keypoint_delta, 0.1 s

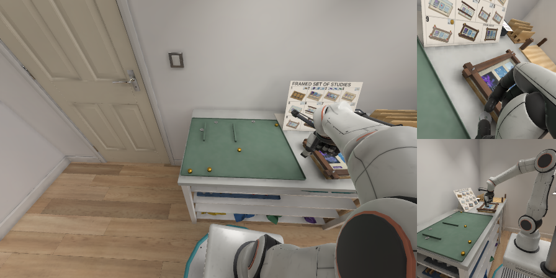R 465 502 405, -1 100 0, 88 1 47, 7, tips 25 45 155, 25 83 157, 9 63 92, -14 60 81, -31 59 74. Base. Camera 609, 0 71 71, 100 0 0

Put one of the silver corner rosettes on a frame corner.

R551500469509501502497500495t501505498i501496499m500499501r499500500l501500500 B500500500
